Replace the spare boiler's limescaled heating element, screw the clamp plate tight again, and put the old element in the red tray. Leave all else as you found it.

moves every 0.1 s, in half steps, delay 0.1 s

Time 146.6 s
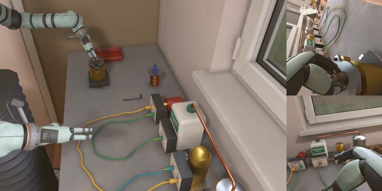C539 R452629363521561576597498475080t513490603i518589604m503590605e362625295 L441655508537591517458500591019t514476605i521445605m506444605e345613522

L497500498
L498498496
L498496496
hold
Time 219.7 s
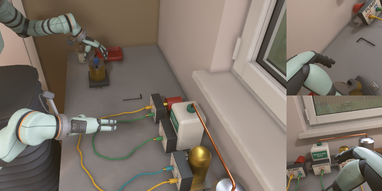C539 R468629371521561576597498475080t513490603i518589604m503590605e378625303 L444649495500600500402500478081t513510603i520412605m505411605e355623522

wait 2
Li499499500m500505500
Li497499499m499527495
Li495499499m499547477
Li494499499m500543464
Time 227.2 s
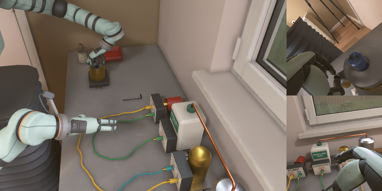C539 R468629371521561576597498475080t513490603i518589604m503590605e378625303 L444661494500600500592500539005t515473590i515448591m505463556e402599525

Lm500500505
Lm500501503
L498498499500494500500m500500502
L498498499501456498500
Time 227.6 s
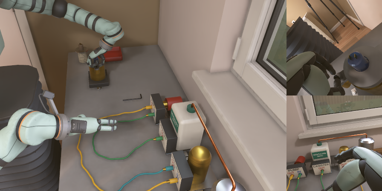C539 R468629371521561576597498475080t513490603i518589604m503590605e378625303 L444661494500600500592500539006t515473590i515448591m505463561e402599525

L498498499501416498500m500500501
L499496502500398497500
L499496504498394499500
L499498504498392499500e418512531
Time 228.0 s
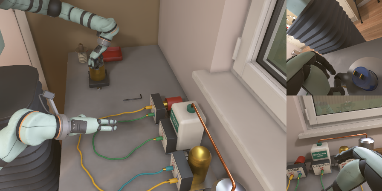C539 R468629371521561576597498475080t513490603i518589604m503590605e378625303 L444661494500600501552499585006t515473590i515448591m505464562e393600530

L498498503500392500500
L499496502500394500500
L499496502500394497500
L499498502500394497500
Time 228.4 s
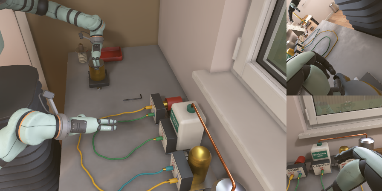C539 R468629371521561576597498475080t513490603i518589604m503590605e378625303 L444661495499600501475499597006t515473590i515448591m505464562e375601536

L499498502500394497500e433496510
L496498499501394498500
L495496496501394498500e445544480
L498496496500394497500
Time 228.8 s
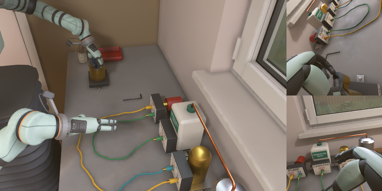C539 R468629371521561576597498475080t513490603i518589604m503590605e378625303 L443662495498600501413498550006t515473590i515448591m505464562e361600538

L500496500500392497500
L499496502502392497500
L499496502504392498500e501610397
L497496500503390500500
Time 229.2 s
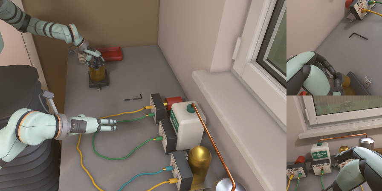C539 R468629371521561576597498475080t513490603i518589604m503590605e378625303 L443662495499600499404499472006t515473590i515448591m505464562e355618526

L498496499503392500500
L500496497503392500500
L498496496503400500500t500498500i500502500
L495496496504438501500t500496500i500505500
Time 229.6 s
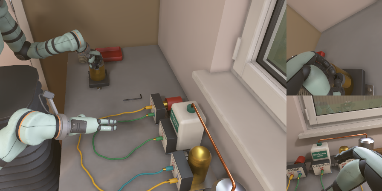C539 R468629371521561576597498475080t513490603i518589604m503590605e378626303 L443661495500600498453498412005t515473590i515448591m505464562e361639495

L497498498503476502500t500496500
Lt500497500i501505500
Lt500497500i500499500
Lt500499500i500499500
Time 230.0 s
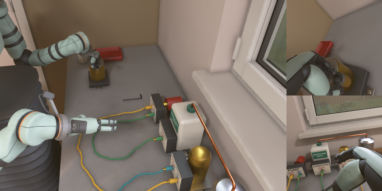C539 R468629371521561576597498475080t513490603i518589604m503590605e378626303 L443661495500600499471499404000t515470591i515451592m505464562e366642481

Lt500498498i500504498
Li501506498m500500498
Lt500498498
Lm500500498
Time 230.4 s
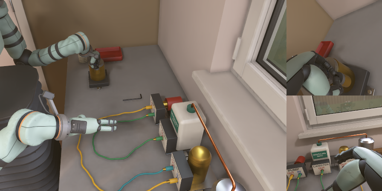C539 R468629371521561576597498475080t513490603i518589604m503590605e378626303 L443661495500600499471499404000t515469590i515451592m505464561e366642481

Lm500500498
hold
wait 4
L500498500501550498500e469482589
L502498501501600498500
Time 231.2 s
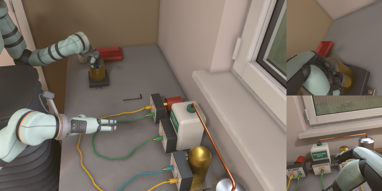C539 R468629371521561576597498475080t513490603i518589604m503590605e378626303 L443661495500600499471499404000t515469590i516451592m505463559e366642481

L496498502499618502500t501497499
L496500502498620503500t501496499i501506497e462392670
L499500502497620500500
L498498499497620500500t501495499i501507496m500500499
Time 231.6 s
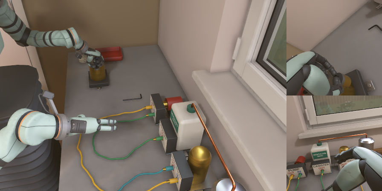C539 R468629371521561576597498475080t513490603i518589604m503590605e378625303 L444661495499600501411500455000t515469589i516451592m505464559e356627517

L498498499497620500500t501495498i501508496
L498500499497618500500t501495498m500500499
L500498503498614499500t502494498i502509495m500500499e553418539
L501498506498612499500
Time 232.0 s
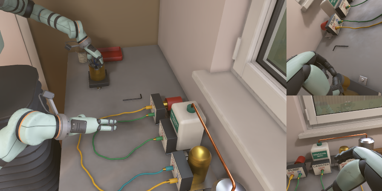C539 R468629371521561576597498475080t513490603i518589604m503590605e378625303 L443662494499600501409499542000t514469589i515451592m505463558e360601538

L502498504498614499500t501493498i502510494m500500499
L503498500498618499500t500493497i502511493
L503498500497620500500
L501498498499620502500t499491496i502512492m500499499
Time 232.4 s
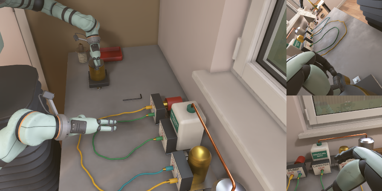C539 R468629371521561576597498475080t513490603i518589604m503590605e378625303 L444661495500600501473499596000t516469590i516451592m506463557e373597538

L501498496500620500500
L501498496500620500500t500490495i501513491m500500498
L499498494500618500500
L499498494500614500500t501491496i501512492m500500499
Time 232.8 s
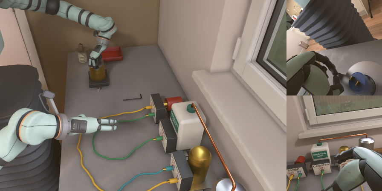C539 R469629371521562576597498475080t513490603i518589604m503590605e378625303 L444661495500600500558500581000t515469590i517452592m505463556e393598530

L499498494500576500500t500496499i501505498m500500501
Lt499500500i502500500
L500498497502506501500t499501500i502499500
L500498497t498502500i500497500
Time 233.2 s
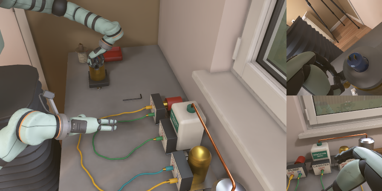C539 R469629371521561576597498475080t513490603i518589604m503590605e378625303 L444661495500600500592500540000t517469590i516452592m506463555e402597525

Lt499503500i501497500
Lt499503500i501497500
hold
Li499499500m500500503
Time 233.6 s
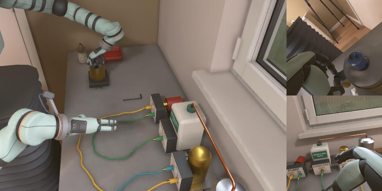C539 R469629371521561576597498475080t513490603i518589604m503590605e378625303 L444661494500600500592500539004t515472590i518449592m505463556e402597525

Li498499500m500500505
Lm500500505
Lt499500501i498500500
Lm500500502
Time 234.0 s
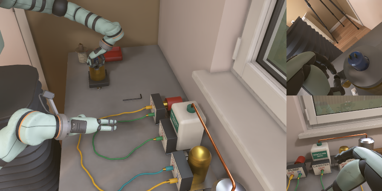C539 R468629371521561576597498475080t513490603i518589604m503590605e378625303 L444661494500600500592500539006t515473590i516447592m505463560e402597525

L498498499498496499500
L497498500498460499500
L499498502501418498500
L499498502501398498500
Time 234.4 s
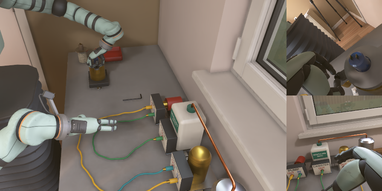C539 R469629371521561576597498475080t513490603i518589604m503590605e378625303 L444662494500600500587500550005t514473591i515447592m506463562e400598526

L498496503500394500500
L498496503498394499500
L499498502498394499500
L499498502498392499500
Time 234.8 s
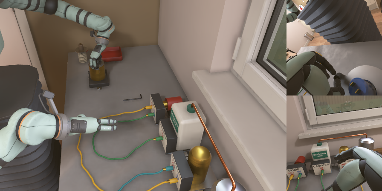C539 R468629371521561576597498475080t513490603i518589604m503590605e378625303 L444662495500600501527499596005t514473591i515447592m506463562e386598534

L499498502500392500500
L498498503501394498500
L496498502501394498500e439488515
L495498496500394497500
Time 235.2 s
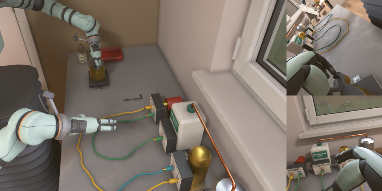C539 R468629371521561576597498475080t513490603i518589604m503590605e378625303 L444662495499600502449498586005t514473591i515447592m506463562e369596539

L496496495500396497500e446544485
L498496496500396497500i500500499
L498496499501392496500
L499494502502390497500
